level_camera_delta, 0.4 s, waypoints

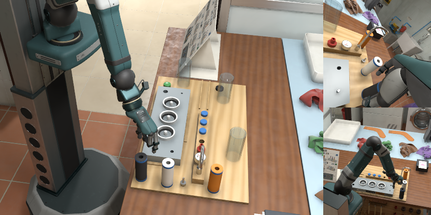R -23 954 901, -2 100 3, 62 3 -79, 42, tips 15 8 125, 15 86 126, 6 43 75. Base. Camera 1096, 2 66 75, 100 -3 0

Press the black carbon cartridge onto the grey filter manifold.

R483496454497508498501t500500500i500500500m500500499 B500500500
